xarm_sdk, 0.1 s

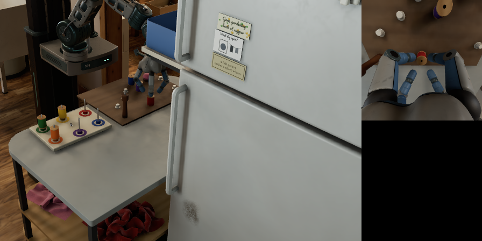R 597 14 85, 0 0 -100, 69 73 0, 47, tips 0 -33 157, 33 0 158, 0 33 158, -33 0 157. Camera 1808 -1103 988, -57 62 -54, 70 71 7
arm.set_servo_cartesian([596.6, 14.1, 85.4, -179.8, -0.1, 136.8])
arm.set_gripper_position(249)
arm.move_thumb(0.0, -33.2, 157.5)
arm.move_index(32.7, 0.0, 157.6)
arm.move_middle(0.0, 32.8, 157.9)
arm.move_ring(-32.8, 0.0, 157.5)

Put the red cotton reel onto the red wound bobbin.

arm.set_servo_cartesian([594.8, 13.8, 72.8, -179.8, -0.1, 136.8])
arm.set_gripper_position(253)
arm.move_thumb(0.0, -33.0, 157.6)
arm.move_index(33.2, 0.0, 157.5)
arm.move_middle(0.0, 32.9, 157.9)
arm.move_ring(-32.7, 0.0, 157.6)
